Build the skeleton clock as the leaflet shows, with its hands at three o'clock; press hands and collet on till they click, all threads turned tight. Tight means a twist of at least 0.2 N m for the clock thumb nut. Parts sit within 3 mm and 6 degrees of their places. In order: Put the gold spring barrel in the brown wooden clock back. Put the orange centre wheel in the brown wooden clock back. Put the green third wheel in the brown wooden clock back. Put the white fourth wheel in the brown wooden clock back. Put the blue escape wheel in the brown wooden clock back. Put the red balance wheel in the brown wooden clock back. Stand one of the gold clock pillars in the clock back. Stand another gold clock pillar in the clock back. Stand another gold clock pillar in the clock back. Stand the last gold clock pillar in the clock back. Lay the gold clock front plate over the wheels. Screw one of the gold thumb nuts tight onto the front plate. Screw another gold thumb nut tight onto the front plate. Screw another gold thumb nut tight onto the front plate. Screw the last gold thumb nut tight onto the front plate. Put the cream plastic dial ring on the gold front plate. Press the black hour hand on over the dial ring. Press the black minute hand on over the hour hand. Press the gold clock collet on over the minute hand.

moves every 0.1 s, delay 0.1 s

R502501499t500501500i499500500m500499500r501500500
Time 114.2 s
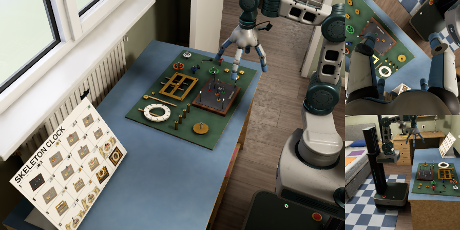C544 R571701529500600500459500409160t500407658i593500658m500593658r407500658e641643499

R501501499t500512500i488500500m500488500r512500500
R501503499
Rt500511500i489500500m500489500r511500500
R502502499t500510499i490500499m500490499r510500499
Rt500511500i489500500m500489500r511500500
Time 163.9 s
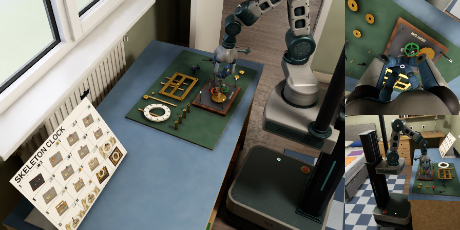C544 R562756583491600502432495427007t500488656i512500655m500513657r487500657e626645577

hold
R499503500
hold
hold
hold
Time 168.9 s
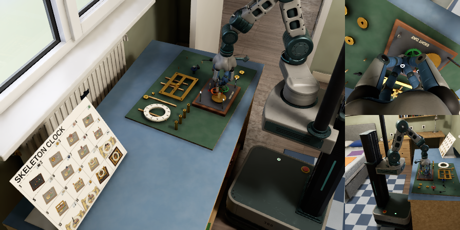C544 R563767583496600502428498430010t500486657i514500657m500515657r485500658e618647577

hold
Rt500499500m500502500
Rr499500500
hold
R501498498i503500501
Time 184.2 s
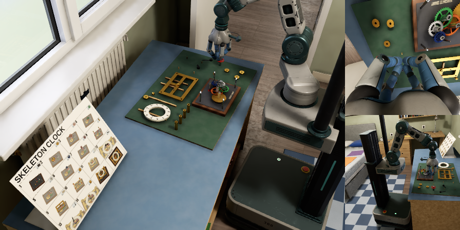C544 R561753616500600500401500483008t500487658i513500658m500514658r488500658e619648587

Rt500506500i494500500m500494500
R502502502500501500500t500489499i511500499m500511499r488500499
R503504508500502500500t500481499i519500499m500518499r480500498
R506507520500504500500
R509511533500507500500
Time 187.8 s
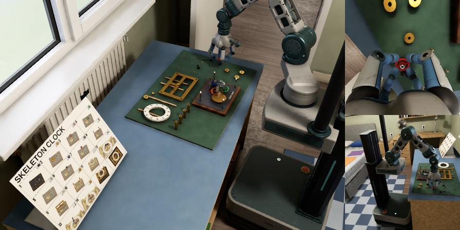C544 R568773639500600500400500502032t500475658i525500657m500526658r474500657e611658603

R501476497500501500500
R499469489500502500500
R495467479500503500500
R490473466500504500500
R487481457500504499500e493496483
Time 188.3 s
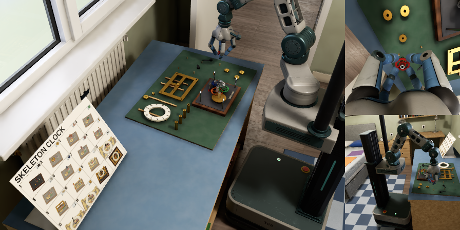C544 R566759633499600501400499505032t500475658i525500657m500526658r474500657e616651597

R487485452499504499500e491497484
R487485451499504500500
R486485450500504500500
R486485451500504500500
R486485452499504500500
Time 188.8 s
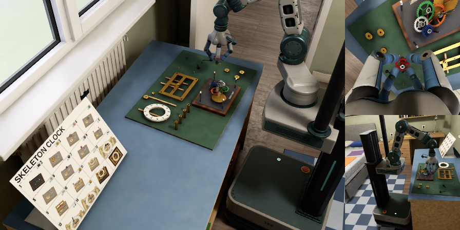C544 R559750608500600501401500513032t500475658i525500657m500526658r474500657e619646584

R486486452499504500500
R486488451499504500500
R487491453500503500500
R490505463500503500500
R494520475499503500500
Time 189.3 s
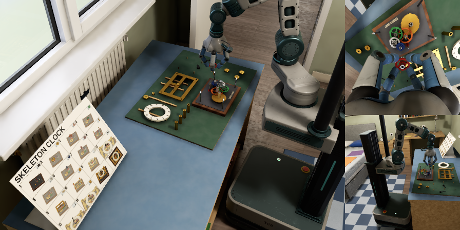C544 R551744584500600501402500519032t500475658i525500657m500526658r474500657e619644576

R498523488499502500500
R501517496
R502509499500501501500
hold
R501500499500500500500
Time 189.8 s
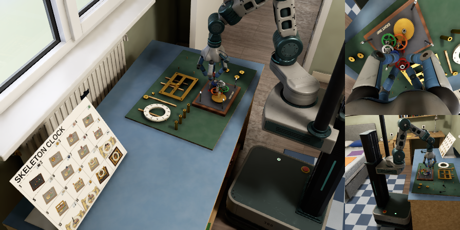C544 R550753579500600500403500523032t500475658i525500657m500526658r474500657e612645574

hold
hold
R501503499
R501506499
R501509498
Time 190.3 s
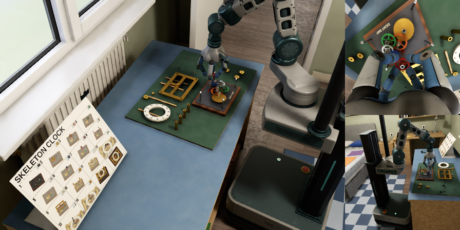C544 R550754579500600500403500523032t500475658i525500657m500526658r474500657e612645574

R501510498
R501511499
R501512499
R502517499
R502521499
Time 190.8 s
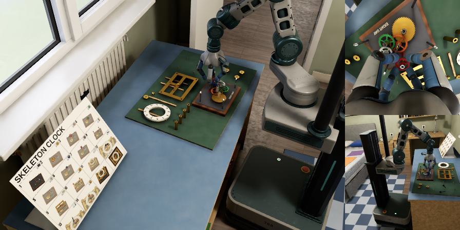C544 R549759579500600500403500523032t500475658i525500657m500526658r474500657e608646574

R502518499
R501512499
hold
R501502499
hold
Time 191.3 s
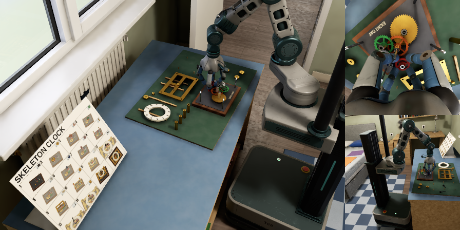C544 R549766579500600500403500523032t500475658i525500657m500526658r474500657e603648575

hold
Rt500507497i491500496m500490496r509500496
Rt500502499i497500499m500496499r503500499
Rt500499500i501500500m500501500r499500500
Rt500497500i503500500m500503500r497500500
Rt500496500i504500500m500504500r496500500
hold
Rt500497500r499500500
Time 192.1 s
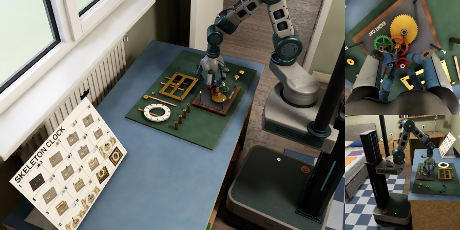C544 R549766579500600500403500523038t500472658i528500657m500529658r471500657e603648575

hold
R502500499m500500499
R502497499
R501492499
R501485499
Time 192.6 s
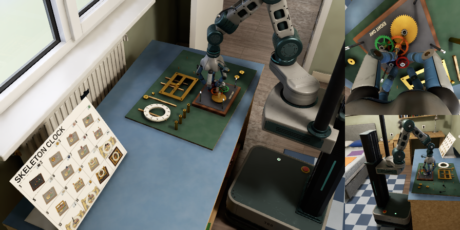C544 R550765579500600500403500523042t500469658i530500658m500531657r470500657e604648575

R501478499
R501472499
R500470497500502500500
R493477489500508500500
R485486480500514499500
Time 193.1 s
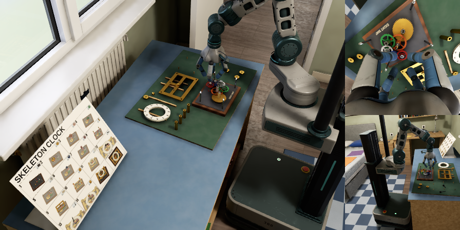C544 R549752578499600500403499525042t500469658i530500658m500531657r470500657e612645574

R479498472500517499500e468509494
R477506469500518500500
R476509468500519500500
R474509466500519500500
R475509466500518501500
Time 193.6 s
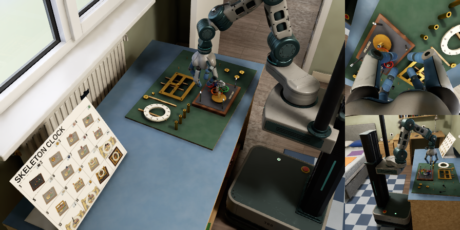C544 R537752564501600500416501555042t500469658i530500658m500531657r470500657e602646569

R477509468500518501500
R476509468500519501500
R475509468500519501500
R477508470500517501500
R481509474500515501500
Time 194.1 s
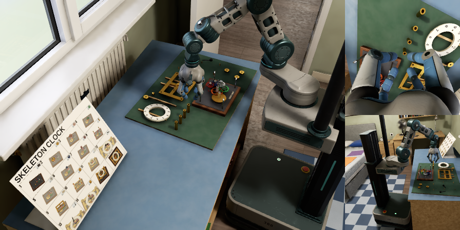C544 R523757547501600500440500580042t500469658i530500658m500531657r470500657e587651560

R489510483500511501500
R496510492500506501500
R500506498
R502502499500501500500
R502500499
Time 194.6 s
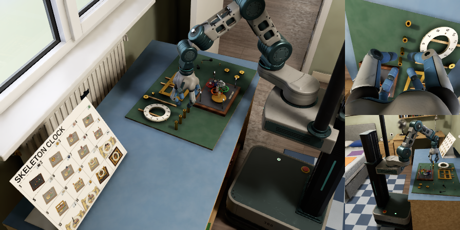C544 R519761541500600500451500587042t500469658i530500658m500531657r470500657e580654555

hold
Rt500506500i495500500m500496500r505500500
hold
Rt500506500i495500500m500496500
Rt500505500i495500500m500496500r505500500
Rm500496500
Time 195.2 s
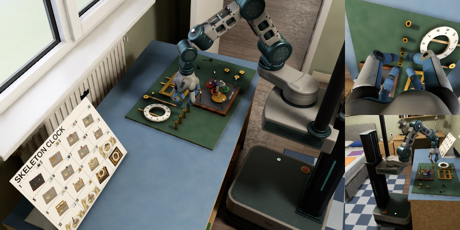C544 R519761541500600500452500588033t500475658i526500658m500527657r474500657e580654555

Rm500496500
R501501499t500504498i494500498m500495498r505500498
R501504498t500500499i499500500m500498500r501500500
R500508495t500499500
R500515492t500498501
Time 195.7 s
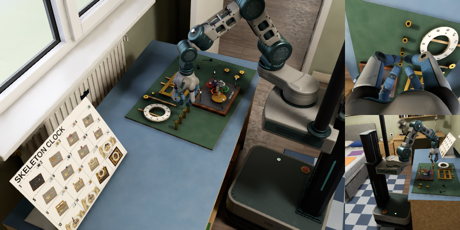C544 R519761541500600500452500588023t500480657i520500657m500522656r479500656e579654554

R500520491
R500522494i501500500
R501522497
R501517498
R502512499
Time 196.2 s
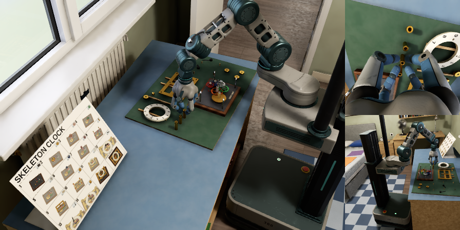C544 R518771538501600500452500588025t500478658i522500657m500522657r478500657e574658551

R502506499
hold
hold
Rt500505500i495500500m500496500r505500500
hold
Rt500505500i495500500m500496500
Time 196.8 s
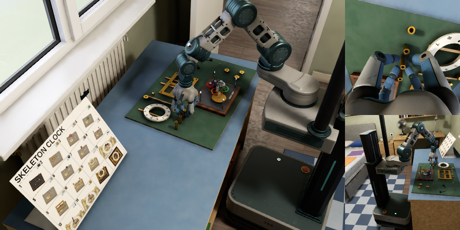C544 R518774537500600500452500588024t500479658i521500657m500522657r479500657e572659551

Rt500505500i495500500m500496500r505500500
Rt500505500i495500500m500496500r505500500
Rt500505500i495500500m500496500r505500500
Rt500506500i499500500m500498500r501500500
Rt500504498i493500497m500494497r507500497
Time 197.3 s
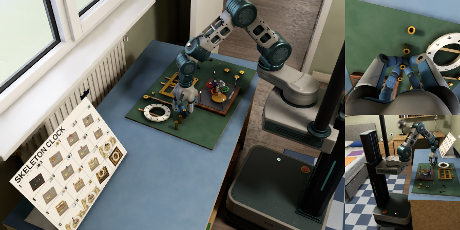C544 R518774538500600500452500588011t500486658i515500658m500516658r485500658e572659551

Rt500508495i486500492m500487493r514500492
Rt500511492i481500488m500481488r519500488
Ri482500489m500482490r518500489
R501497500t500510494
R501492500
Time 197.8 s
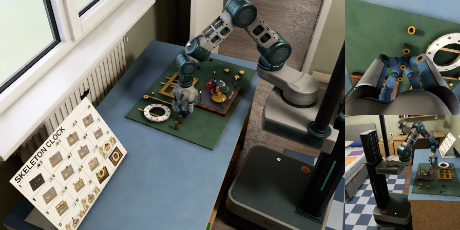C544 R518774538500600500452500588007t500488657i513500657m500515657r487500657e572659551

R501484499
R503476500
R507468503500501500500
R514463508500503500500e518491515
R525468516500505500500
